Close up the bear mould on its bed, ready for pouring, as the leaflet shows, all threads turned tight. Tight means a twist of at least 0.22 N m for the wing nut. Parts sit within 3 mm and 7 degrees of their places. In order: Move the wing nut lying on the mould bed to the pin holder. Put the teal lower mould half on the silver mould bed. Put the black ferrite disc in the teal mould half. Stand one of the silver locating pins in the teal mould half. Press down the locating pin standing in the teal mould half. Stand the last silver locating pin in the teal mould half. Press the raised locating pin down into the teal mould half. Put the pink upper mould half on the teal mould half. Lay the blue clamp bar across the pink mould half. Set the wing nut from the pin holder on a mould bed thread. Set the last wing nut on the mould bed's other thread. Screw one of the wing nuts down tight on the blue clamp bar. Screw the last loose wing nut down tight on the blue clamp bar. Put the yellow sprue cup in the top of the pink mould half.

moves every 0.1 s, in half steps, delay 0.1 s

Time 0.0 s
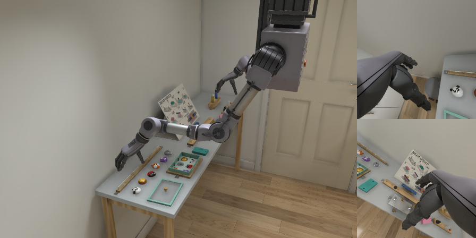C525 R579671713500600500409500542096t515488623i526605624m505606625r484606622l460602603e682607716 L442702559499600501595501530096t515512623i526395624m505394625r484394622l460398603e547654550

hold
B498498504
B494492514
B488483529
B482474543
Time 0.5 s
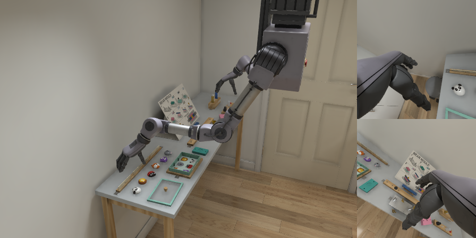C525 R578671713500600500408500539096t515488623i526605624m505606625r484606622l460602603e681607718 L446701555499600501595501533096t515512623i526395624m505394625r484394622l460398603e549654549

B477467554
B474462563
B472458570
B472456573
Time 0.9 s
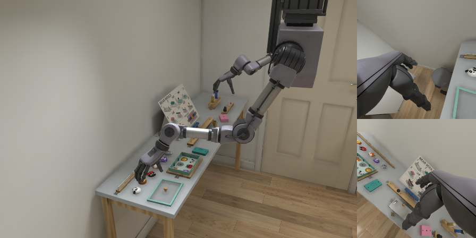C525 R573671714500600500403500523096t515488623i526605624m505606625r484606622l460602603e675607734 L470702536499600501588501548096t515512623i526395624m505394625r484394622l460398603e571654547

B471455574
B472458569
B474461564
B478466556
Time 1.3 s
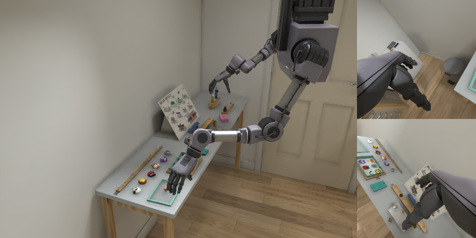C525 R567671714500600500400500501096t515488623i526605624m505606625r484606622l460602603e662607756 L505702517498600500575501566096t515512623i526395624m505394625r484394622l460398603e601654550

B482473545
B487481532
B493490517
hold
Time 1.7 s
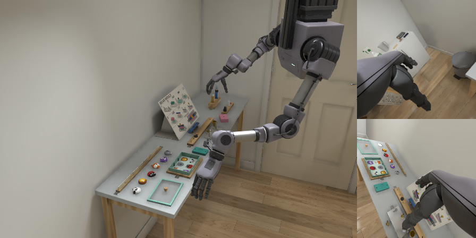C525 R564671714500600500401500489096t515488623i526605624m505606625r484606622l460602603e651607768 L526702511498600500566501575096t515512623i526395624m505394625r484394622l460398603e620654556

hold
hold
hold
hold
R500502500 L500502500
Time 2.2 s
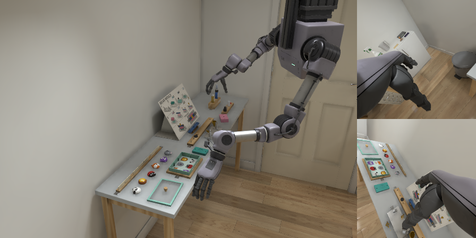C525 R563671713500600500401500489096t515488623i526605624m505606625r484606622l460602603e650607768 L526702510498600500566501575096t515512623i526395624m505394625r484394622l460398603e621654557

R500512500e500512500 L500512500e500512500
R500528500e499528502 L500528500e500530500
R500542500e501544498 L500542500e500542500
R498552499e520576485 L500552500e500544500
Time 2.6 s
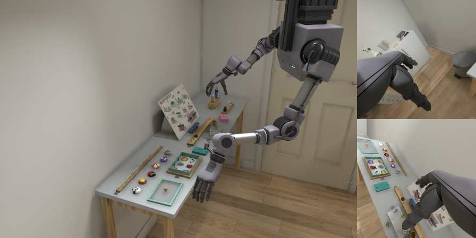C525 R563675714500600500401500489096t515488623i526605624m505606625r484606622l460602603e650610768 L527706511499600500566501575096t515512623i526395624m505394625r484394622l460398603e621657557

R498554499e529596477 L500552500e500544500
R500552497e539630454 L501550498e500544500
R500544497e525598469 L500544500e500542500
R500538497e493522509 L501536498e500540500
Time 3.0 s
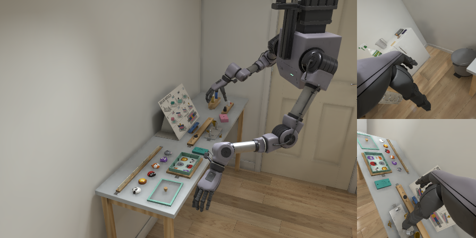C525 R563687713500600499401500489096t515488623i526605624m505606625r484606622l460602603e656632763 L527717511499600500566501575096t515512623i526395624m505394625r484394622l460398603e620667557

R499540504e481492528 L498542503e500544500
R500544500e496534505 L499546502e500544500
R500542497e484508518 L501540498e500544500
R500532497e461472533 L502530497e501544498
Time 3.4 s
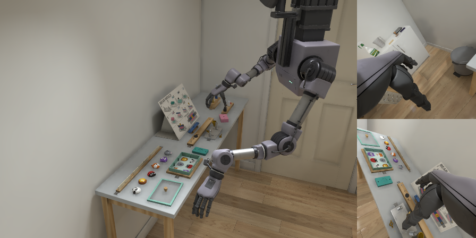C525 R563696713500600499401500489096t515488623i526605624m505606625r484606622l460602603e655638764 L526727511499600500566501575096t515512623i526395624m505394625r484394622l460398603e620676557

R499514502e474478520 L499516504e501524498
hold
hold
hold
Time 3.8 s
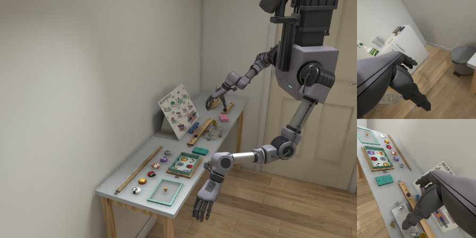C525 R563698713500600500401500489096t515488623i526605624m505606625r484606622l460602603e650635769 L527729510498600500566501575096t515512623i526395624m505394625r484394622l460398603e621682557

hold
hold
Rm500497500
Rm500480498r501487501l501497502
Rm500453483r503461494l505476506
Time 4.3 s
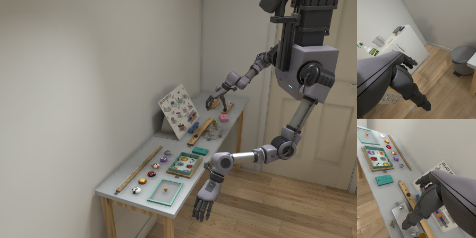C525 R563698713500600500401500489096t515488623i526605624m505604625r484606622l460602603e650635768 L527729510498600500566501575096t515512623i526395624m505394625r484394622l460398603e621682557

Ri500499500m500444459r505439468l512445493
Rm500459454r504448450l512440464
Rm500483466r501474452l507462452
Rl502488466
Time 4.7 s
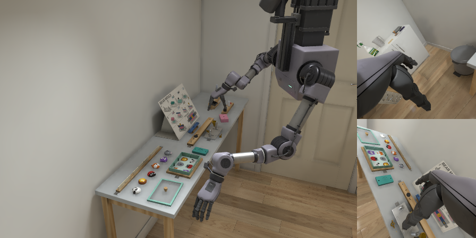C525 R563698713500600500401500489071t515488623i526604625m505545583r489541584l473540585e650635768 L527729511498600500566501575096t515512623i526395624m505394625r484394622l460398603e621682557

Rl500500487
Rt500501500i500498501m500500499l500501495
R498504506502504501500t500504501i499492501r500500499e532560472
R498510506500510503500t500507501i499488501
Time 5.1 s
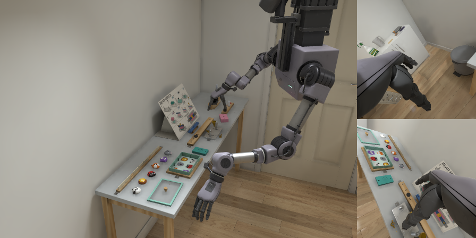C525 R563698714500600500401500489070t515489623i526604625m505543575r489540567l473537561e650635768 L527729511498600500566501575096t515512623i526395624m505394625r484394622l460398603e621682557

R500518503501518506500t500509501i499487500
R496518515503534512500t500510501i499489495
R493518525504548518500t500510498i499490491
R493518528502556517500t500511493i499490487
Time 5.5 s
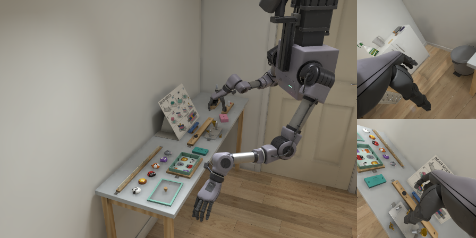C525 R562702716493600501401493508050t515499625i524586623m505543575r489540566l473538560e663662750 L527729510498600500566501575096t515512623i526395624m505394625r484394622l460398603e621682557

R492516532502560514500t500511488i499491488
R488514534499562512500t500511486i499491493
R487516536497562508500t500510490i499491497
R487520536496562505500t500510495i500497500
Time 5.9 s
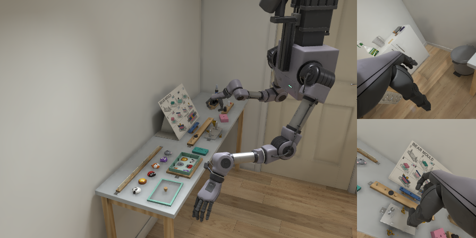C525 R560705723486599505415485550030t515514611i523574610m505543575r489540566l473538560e667680726 L527729510498600500566501575096t515512623i526395624m505394625r484394622l460398603e621682557

R487524536496562505500t500509498i500496499
R487530536494562501500t500503499i499494498m500500499
R486540537494562498500t501511497i499484494m500500497r500500497l500500498
R483556538493560492500t500499500i500500501m500501500r500501500l500500501
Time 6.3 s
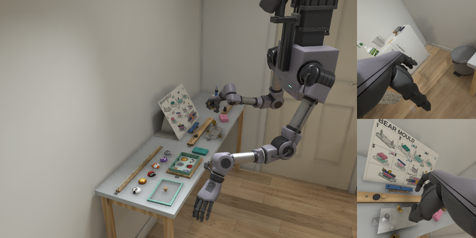C525 R558712730488599507447488584017t515523608i523567609m505543574r489540566l473538559e658687714 L527729510498600500566501575096t515512623i526395624m505394625r484394622l460398603e621682557

R486570534494556488500t500502500i500500501m500500501r500500501l500500501
R488578529496544489500t500497501i501508503l500500501
R492576519498530493500
R497560510499516494500
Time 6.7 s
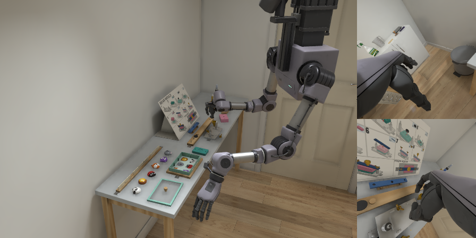C525 R555727737497600505480495598015t516525608i523566609m505543574r489540566l473538560e644690709 L527729511498600500566501575096t515512623i526395624m505394625r484394622l460398603e621682557

R499534504500506497500
R500514503500502500500
hold
hold
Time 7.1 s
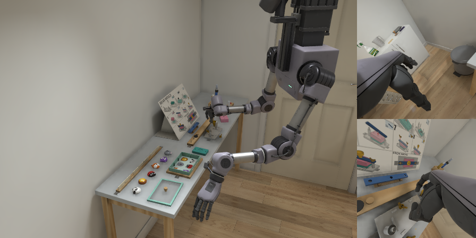C525 R555734738499600504485495599016t516524608i523568609m505543574r489540566l473538560e641690707 L527730511498600500566501575096t515512623i526395624m505394625r484394622l460398603e621682557

R500502500
R500514500
R500528500
R498542499502496501500
R496554499502494501500
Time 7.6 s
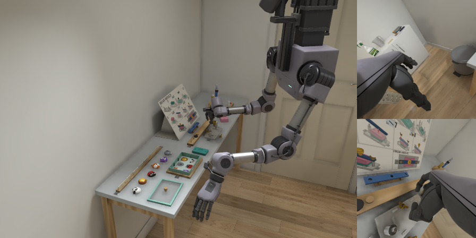C525 R555737738499600505485495599016t516524608i523568609m505543574r489540566l473538560e641690707 L527729511498600500566501575096t515512623i526395624m505394625r484394622l460398603e621682557

R498558499500494500500
R498550499499494502500
R498540499
R500530500
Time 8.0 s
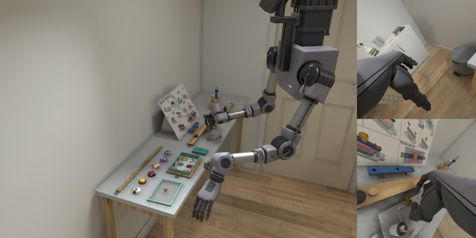C525 R554749737498600505480495598016t516524608i523568609m505543574r489540566l473538560e641691704 L527729510498600500566501575096t515512623i526395624m505394625r484394622l460398603e621682557

R500522500
R500520500
R500518500
R500514500
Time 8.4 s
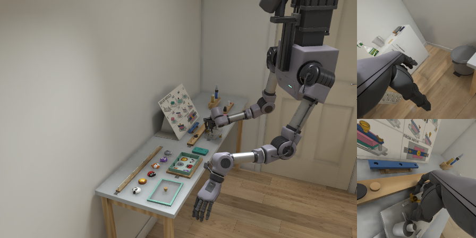C525 R554755737498600505480495598016t516524608i523568609m505543574r489540566l473538560e640691703 L527729511498600500566501575096t515512623i526395624m505394625r484394622l460398603e621682557

hold
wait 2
Rt500503500i500497500
Rt500505500i500495500
hold
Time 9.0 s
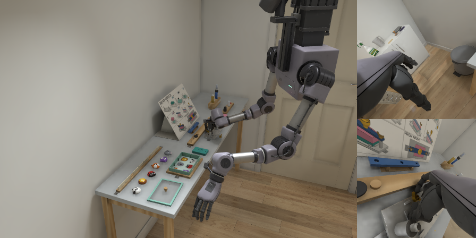C525 R554756737498600505480495598016t516525608i523568609m505543574r489540566l473538560e640691703 L527729511498600500566501575096t515512623i526395624m505394625r484394622l460398603e621682557

Ri500495500
Ri500495500
Rt500501500i500495500
Rt499502500i499495500
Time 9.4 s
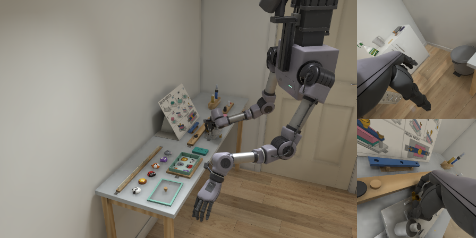C525 R554756737498600505480495598008t516529608i522561609m505543574r489540566l473538560e640691703 L527729511498600500566501575096t515512623i526395624m505394625r484394622l460398603e621682557

Rt499503500i499495500
Rt500499500i500499500
Rt501502499i500498498m500500499r500500499l500500499
Rt501505498i500496497m500500497r500500497l500500498
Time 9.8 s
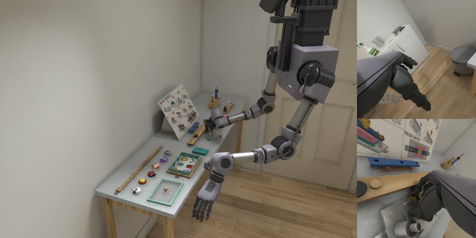C525 R554756738498600505480495598005t515530608i522557610m505543574r489540566l473538560e640691703 L527729511498600500566501575096t515512623i526395624m505394625r484394622l460398603e621682557

Rt501507498i500495497l500500497
Rm500500497r500500497
Rt501507498i500493497m500500497r500500497l500500498
Rm500500497r500500497l500500498
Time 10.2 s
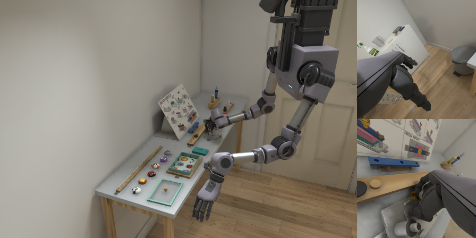C525 R554756738498600505480495598004t516531608i522557609m505543571r489540563l473538557e640691703 L527729511498600500566501575096t515512623i526395624m505394625r484394622l460398603e621682557

Rm500500497r500500497l500500498
Rm500500497r500500497l500500498
R500496500
R500486500m500500497r500501497l500501498
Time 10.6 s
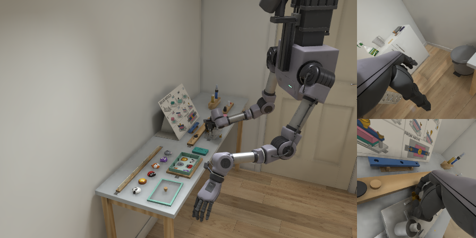C525 R554756738498600505480495598004t516531608i522557610m505544568r489540560l473538555e640691703 L527729511498600500566501575096t515512623i526395624m505394625r484394622l460398603e621682557

R502474501
R501466506502500501500m500500497l500501498
R501462524504500508500m500501498r500501499
R505462552509500517500
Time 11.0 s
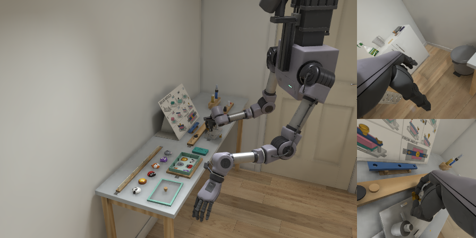C525 R554751738498600505480495598004t515531608i522557610m505544565r488541557l473539553e642691704 L527729511498600500566501575096t515512623i526395624m505394625r484394622l460398603e621682557

R511468580512502520500m500501499r500502499l500501499
R513478600512504514500
R509490611508504506500
R508500616501504498500
